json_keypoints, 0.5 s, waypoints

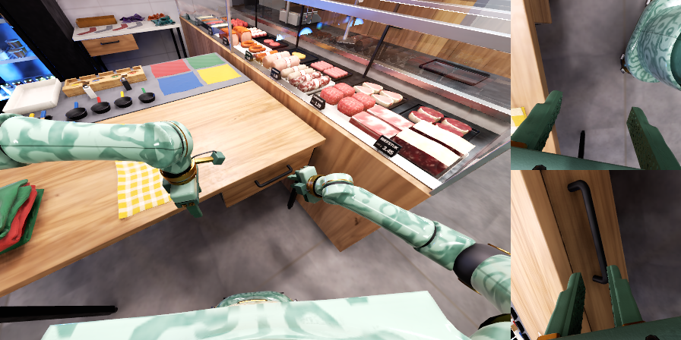R 501 -172 822, 63 31 -71, -63 -32 -71, 24. L 381 137 933, -2 -1 -100, -99 -16 2, 66. Base. Head -4 52. Camera 147 -5 1351, 62 -4 -78, -7 -100 0
{"right": {"points": [424.8, -210.0, 907.0, 514.8, -165.2, 837.7, 487.0, -179.2, 806.6]}, "left": {"points": [383.2, 138.2, 1053.0, 338.3, 130.7, 933.9, 423.5, 144.3, 932.2]}, "base": [0.0, 0.0, 0.000], "head": [-0.071, 0.901]}

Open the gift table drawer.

{"right": {"points": [478.9, -183.5, 845.2, 569.2, -138.9, 776.0, 540.2, -153.7, 743.8]}, "left": {"points": [383.3, 138.2, 1053.0, 338.4, 130.7, 933.9, 423.6, 144.2, 932.1]}, "base": [0.1, 0.2, 0.000]}
